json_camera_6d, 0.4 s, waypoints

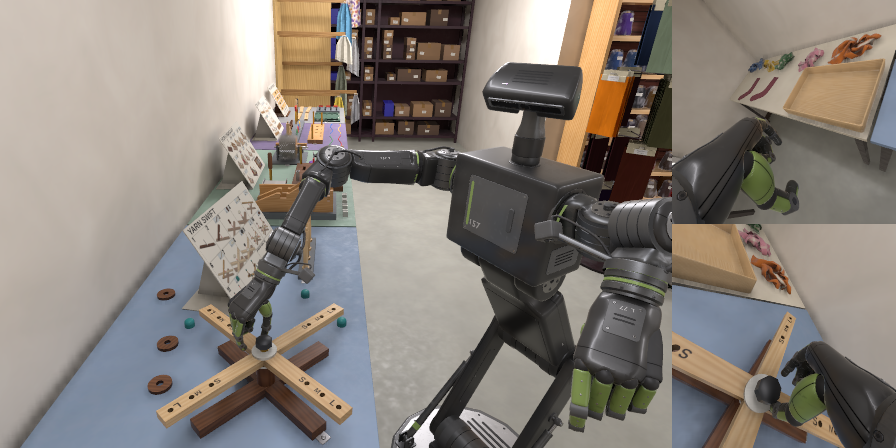R -183 257 952, -1 91 41, -72 28 -64, 25, tips 12 18 124, 15 72 125, 6 43 74, -10 40 66, -21 39 59. L 286 212 505, -2 91 42, 57 -34 75, 38, tips 15 -11 114, 15 -83 115, 6 -43 74, -10 -40 66, -21 -39 59. Base. Camera 772, 1 -91 -42
{"right": {"position": [-0.183, 0.257, 0.952], "rotation": [0.697, 0.305, -0.649, -0.717, 0.280, -0.638], "gripper": 0.025, "thumb": [0.012, 0.018, 0.124], "index": [0.015, 0.072, 0.125], "middle": [0.006, 0.043, 0.074], "ring": [-0.010, 0.040, 0.066], "little": [-0.021, 0.039, 0.059]}, "left": {"position": [0.286, 0.212, 0.505], "rotation": [-0.824, -0.252, 0.508, 0.567, -0.338, 0.751], "gripper": 0.038, "thumb": [0.015, -0.011, 0.114], "index": [0.015, -0.083, 0.115], "middle": [0.006, -0.043, 0.074], "ring": [-0.010, -0.040, 0.066], "little": [-0.021, -0.039, 0.059]}, "base": [0.000, 0.000, 0.000]}

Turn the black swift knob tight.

{"right": {"position": [-0.163, 0.266, 0.932], "rotation": [0.697, 0.304, -0.650, -0.717, 0.277, -0.640], "gripper": 0.025, "thumb": [0.017, 0.020, 0.124], "index": [0.015, 0.074, 0.125], "middle": [0.006, 0.043, 0.074], "ring": [-0.010, 0.040, 0.065], "little": [-0.021, 0.039, 0.059]}, "left": {"position": [0.286, 0.210, 0.507], "rotation": [-0.823, -0.252, 0.509, 0.567, -0.337, 0.751], "gripper": 0.038, "thumb": [0.015, -0.011, 0.114], "index": [0.015, -0.083, 0.115], "middle": [0.006, -0.043, 0.073], "ring": [-0.010, -0.040, 0.066], "little": [-0.021, -0.039, 0.059]}, "base": [0.000, 0.000, 0.000]}
